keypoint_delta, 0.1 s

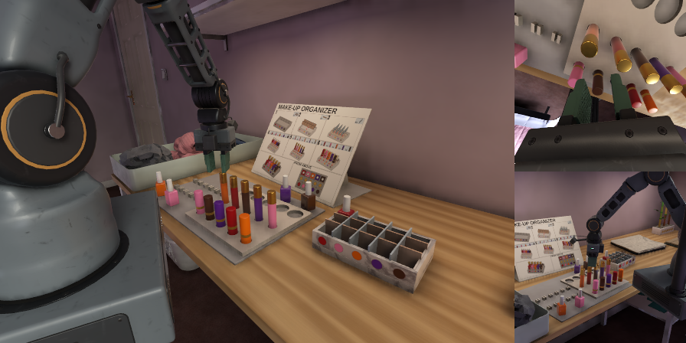R -116 215 674, 0 100 0, 98 0 -20, 30. Base. Camera 358, -2 33 94, 100 5 0

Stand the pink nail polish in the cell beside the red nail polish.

R448499521499500494501500508 B500500500
